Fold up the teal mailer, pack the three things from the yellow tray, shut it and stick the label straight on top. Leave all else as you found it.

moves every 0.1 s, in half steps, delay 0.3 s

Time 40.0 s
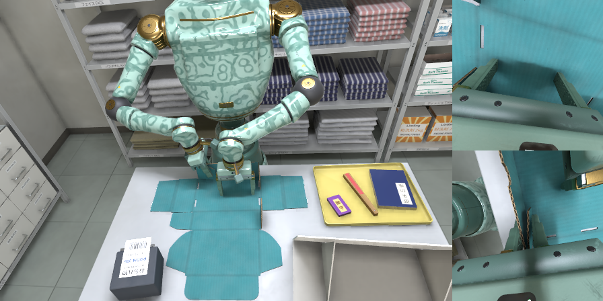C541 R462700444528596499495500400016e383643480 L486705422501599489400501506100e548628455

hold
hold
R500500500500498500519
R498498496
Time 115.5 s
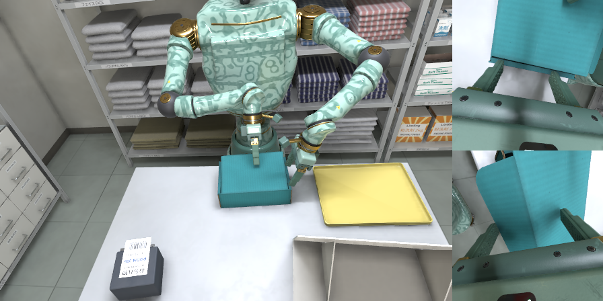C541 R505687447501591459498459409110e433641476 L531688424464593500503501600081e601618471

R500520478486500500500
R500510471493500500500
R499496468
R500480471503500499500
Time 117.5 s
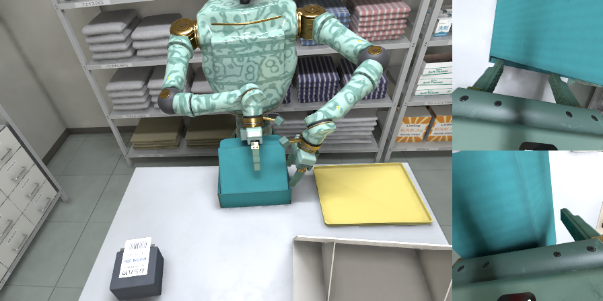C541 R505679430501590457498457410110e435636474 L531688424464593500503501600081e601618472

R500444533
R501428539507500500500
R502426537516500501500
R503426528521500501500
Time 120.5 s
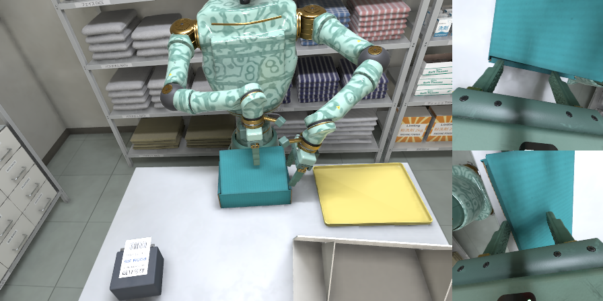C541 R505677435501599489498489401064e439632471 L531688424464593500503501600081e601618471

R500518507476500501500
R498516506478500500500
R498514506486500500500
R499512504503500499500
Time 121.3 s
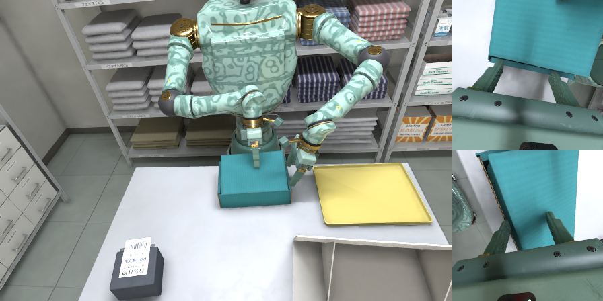C541 R505684438501595468499468405063e434639475 L531688424464593500503501600081e601618471

R501508510512500500500
R500512522519500500500
R501516527
R501522527500500500500
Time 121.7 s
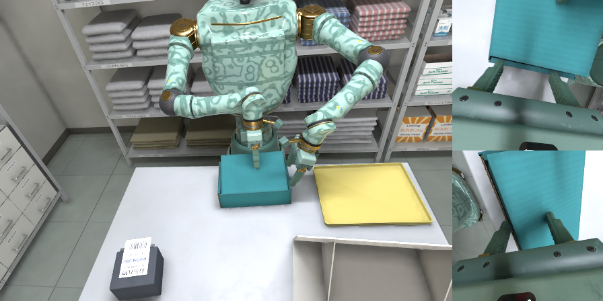C541 R505684439501597474498474403063e435639474 L531688424464593500503501600081e601618471

R500526522500500500500
R499526516506500499500
R499522509
R499516504
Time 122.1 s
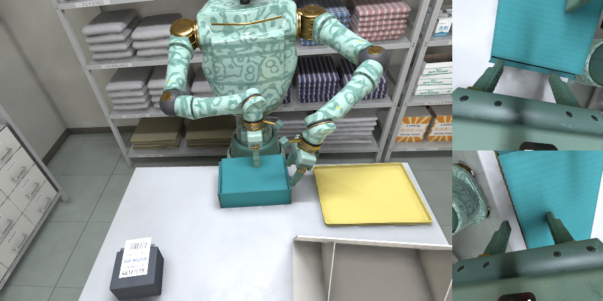C541 R505687444501598481499481402063e435640475 L531688424464593500503501600081e601618471

R501514503
R501514503504500501500
hold
hold
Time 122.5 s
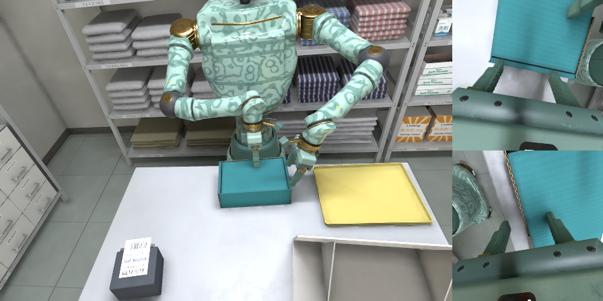C541 R505691446501598481498481402064e434642476 L531688424464593500503501600081e601618471

R499488504 L502518504
R497458505504500501500e495478490 L502508504
R479424496490500501500 L499492504
R456410491474500500500 L495476504501496498500
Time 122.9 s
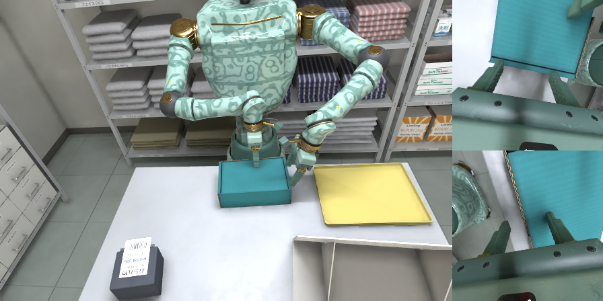C541 R505691447501598481499481402064e434642476 L531688424464593500503501600081e601618471

R423430479464500500500 L489462502501478498500
R399460468458500502500 L486462500502460497500
R387476460457500500500e396518554 L479468499501452498500e493456496
R387482457457500500467 L473472497501450498500e485454493
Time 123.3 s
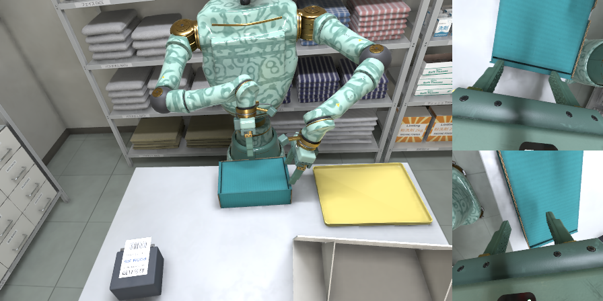C541 R498675445501595469499469405063e428634474 L531685424465594499499500600081e601616471

R391488448456502502500 L469476496501450498500e476464489
R397490438456502502500 L466482497501450498460
R404492428456500502500 L464486496501450498460
R407494423454498501500 L464488496501450498471
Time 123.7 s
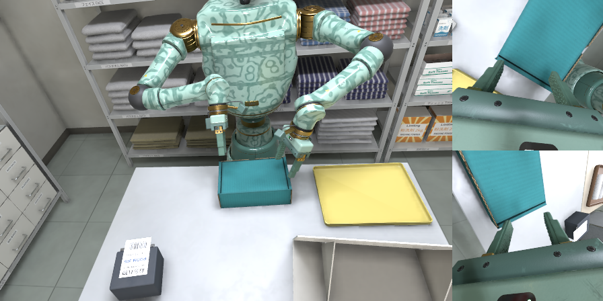C541 R474670436501580440498440420040e406636484 L526678423469594488463500593081e600607470

R408496421454498501500 L462488497503448499500
R408496421455498499500 L462488497503448499500
R409498419455498499500 L462490497501450498500
R409498419457496500500e485504526 L463490498501450498500
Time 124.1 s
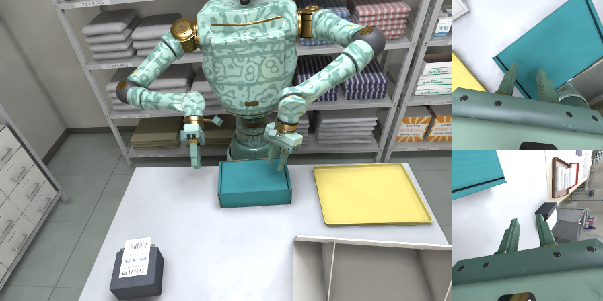C541 R453669420500556417499417444030e390637499 L518675422477595477431501573035e592600467

R409498419467492500500e490496512 L463488498501450498500
R410498422479488499500 L464488496501450498500
R417496427494490498500 L466490497501454498500
R425498435506496499500 L469490496501460498500
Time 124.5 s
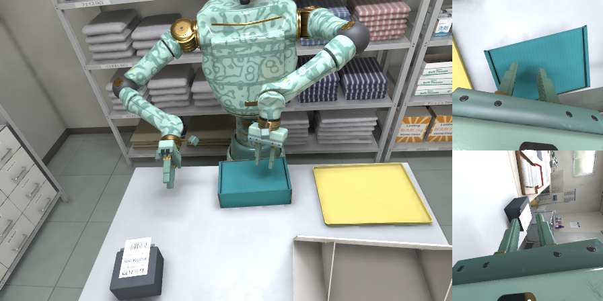C541 R433668402502527404500404473030e384637507 L510672421488595471409501541035e579594465

R443496448 L477494499500468500500
R462496463 L486496500500478500500
R480498482 L493496500500488500500
R494500494 L497498501
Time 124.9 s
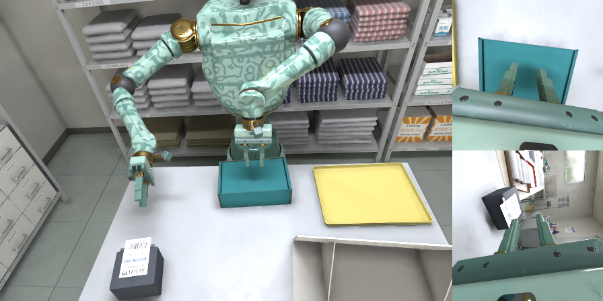C541 R416668387508524403501403476030e384634505 L502670420499595469400502510035e565591465

hold
R502498501
hold
hold
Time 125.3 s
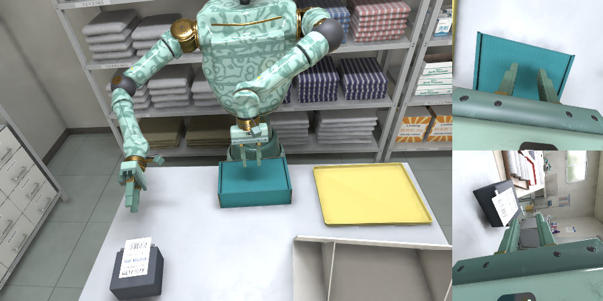C541 R412668383508524403501403476030e386633503 L501669420501595469400502502035e561590465

hold
R501498503
hold
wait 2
R502512497497500501500
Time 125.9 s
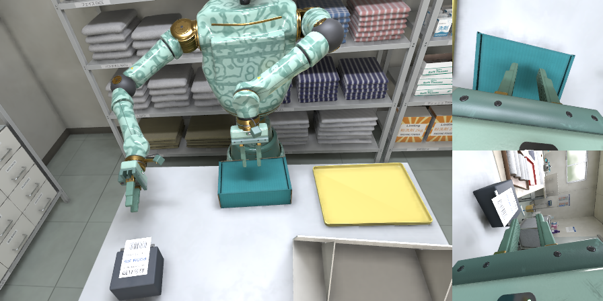C541 R412667383508524403501403476030e385633503 L501669420501595469400502502035e561590465

R503528492491500499500
R504542486487498498500
R504548483481498500500
R503540488484500499500
R499534494490502501500
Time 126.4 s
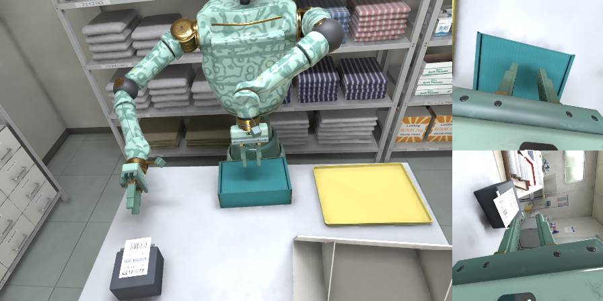C541 R412670382508522403500402478030e388638503 L501669420501595469400502502035e561590465

R500516488490502501500
R494528494
R491536499496502499500
R494530491493502500500
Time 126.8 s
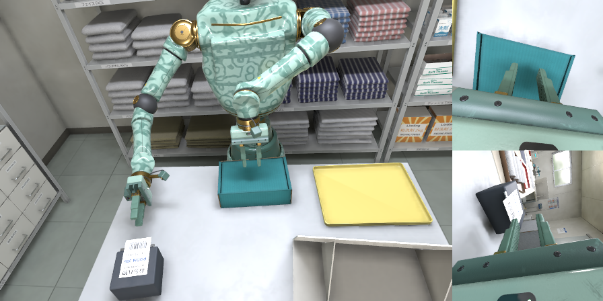C541 R413679379509511401500401489030e402658504 L501669420501595469400502502035e561590465

R497522472
R502516461496502499500
R504508464
R504502476
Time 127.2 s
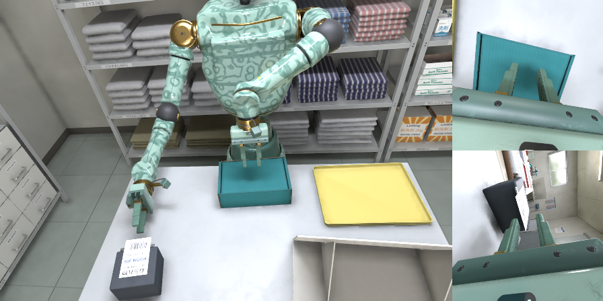C541 R412686377509507401499400493030e422668502 L501669420501595469400502502035e561590465

R500498488
hold
hold
hold
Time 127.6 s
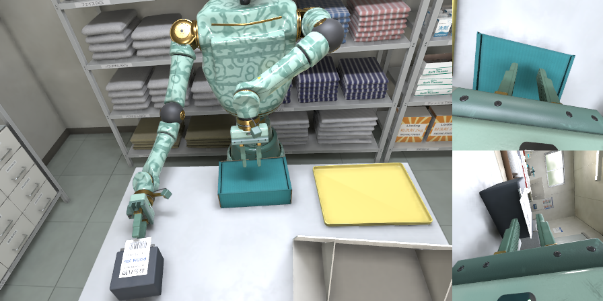C541 R413688370508504400499400496030e428660490 L501670420501595469400502502035e561590465

hold
R501498503500500500470
hold
hold
hold
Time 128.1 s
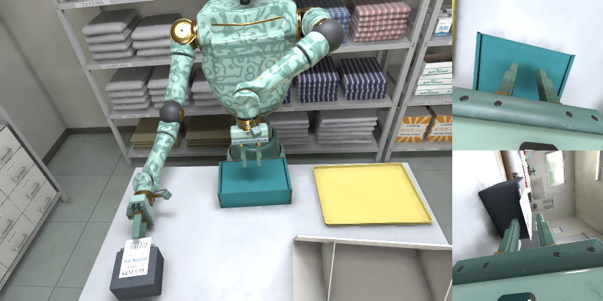C541 R413688370508504400499400496030e428659489 L501670420501595469400502502035e561590465

hold
hold
R499488502
R498466503
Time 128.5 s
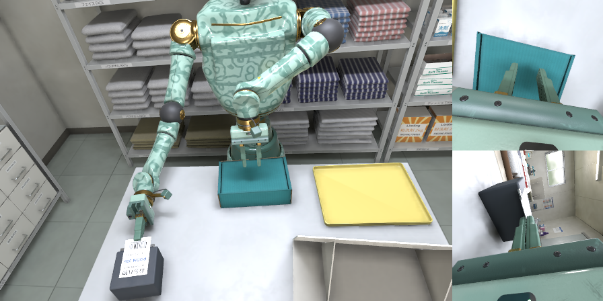C541 R413688370508504400499400496000e428660489 L501670420501595469400502502035e561590465

R499452509
R507450522
R518454528497502501500e440518552
R525454528
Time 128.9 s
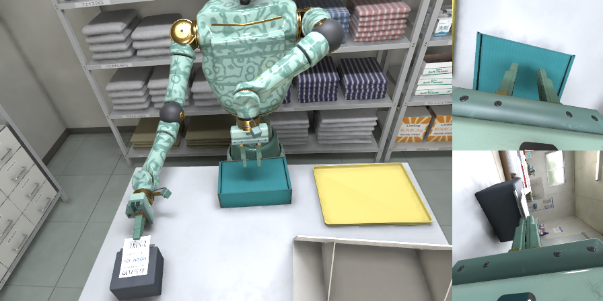C541 R413685370508505400499400495000e427661491 L501670420501595469400502502035e561590465

R537464543498500499500
R552484567
R561500585501502498500
R566498589
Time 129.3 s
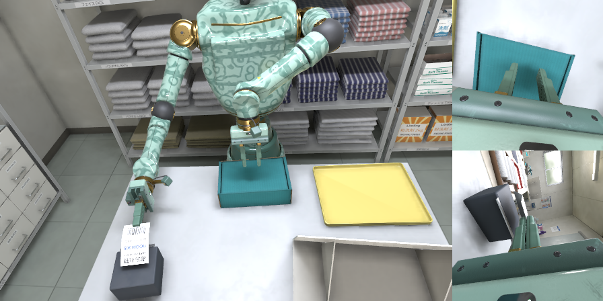C541 R416675375506504400500400496000e413664501 L501670420501595469400502502035e561590465

R568494587500502500500
R564492585
R564492585497504501500
R564492585497504501500
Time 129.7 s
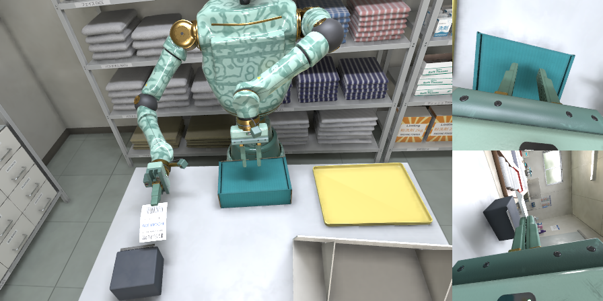C541 R428673392505505400499400495000e397660513 L501670420501595469400502502035e561590465

R565492583500504500500
R564492585
R565492583497504501500e524530540
R565492583497504501500
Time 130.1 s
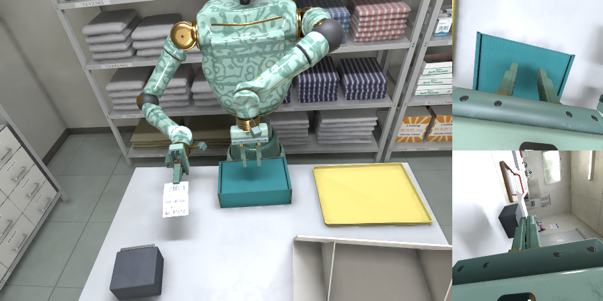C541 R442673411503505400499400495000e397664523 L501670420501595469400502502035e561590465

R574496570
R588502552
R598504533
R602506519500502500500e590540490
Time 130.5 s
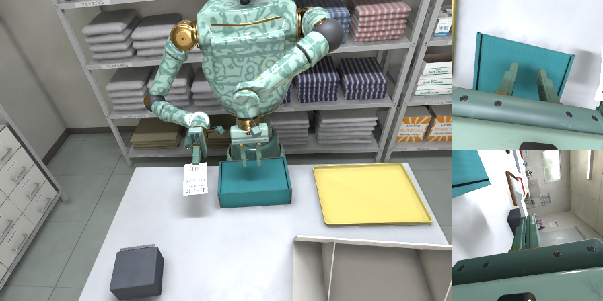C541 R456671430500505400499400495000e401671532 L501669420501595469400502502035e561590465

R602508512e591532485
R593508511e581524489
R577506510
R558504507
